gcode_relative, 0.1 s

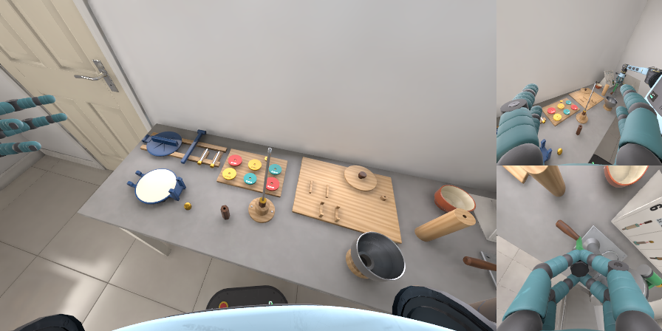R 170 -737 993, -1 -3 -100, 35 -94 3, 0, tips 19 -3 130, 19 6 131, -19 5 130, -19 -4 130. L 412 346 1231, 34 -94 -7, -90 -34 26, 112, tips 19 66 131, 19 -66 131, -19 -66 131, -19 66 131. Base. Camera 126 -6 1443, 61 -4 -79, -7 -100 0

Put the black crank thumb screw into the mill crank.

T1 G91 G1 X0.0 Y-0.6 Z-0.3 A0.0 B0.0 C0.0 S0.5
